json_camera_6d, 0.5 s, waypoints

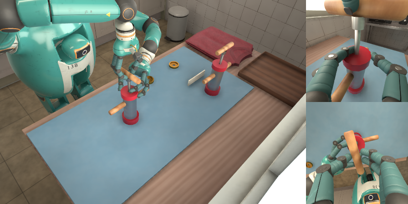R -91 -105 843, -4 70 72, -82 39 -42, 20, tips 0 -20 145, 12 16 146, -12 18 146. L -91 -46 916, -32 81 -48, -95 -26 20, 46, tips 0 38 145, 12 -10 149, -12 -40 146. Base. Camera 1683, 4 -68 -73
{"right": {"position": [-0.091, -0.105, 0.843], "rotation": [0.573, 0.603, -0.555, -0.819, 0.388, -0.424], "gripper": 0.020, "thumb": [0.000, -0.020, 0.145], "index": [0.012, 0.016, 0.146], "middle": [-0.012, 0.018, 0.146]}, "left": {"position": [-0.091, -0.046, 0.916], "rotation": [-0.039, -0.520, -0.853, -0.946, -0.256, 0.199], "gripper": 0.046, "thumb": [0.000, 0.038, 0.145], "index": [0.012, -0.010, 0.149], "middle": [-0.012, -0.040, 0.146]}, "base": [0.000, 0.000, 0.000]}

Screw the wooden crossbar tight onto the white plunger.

{"right": {"position": [-0.091, -0.103, 0.843], "rotation": [0.569, 0.605, -0.557, -0.821, 0.384, -0.423], "gripper": 0.035, "thumb": [0.000, -0.027, 0.145], "index": [0.012, 0.024, 0.146], "middle": [-0.012, 0.025, 0.146]}, "left": {"position": [-0.089, -0.046, 0.917], "rotation": [-0.030, -0.535, -0.844, -0.948, -0.252, 0.194], "gripper": 0.031, "thumb": [0.000, 0.012, 0.139], "index": [0.012, 0.016, 0.133], "middle": [-0.012, -0.015, 0.142]}, "base": [-0.001, 0.000, 0.000]}
